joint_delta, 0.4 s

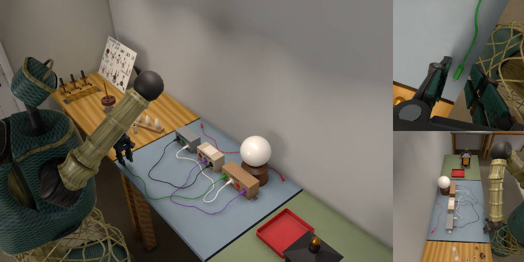R joints 129 -3 58 132 -75 -42 6, 371 145 60, 1 0 -100, -93 -36 -1, 34. Torso joints 582. Camera 212 -1362 1335, 28 74 -61, 92 -39 -6

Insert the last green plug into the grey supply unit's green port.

R502474473503475536602489
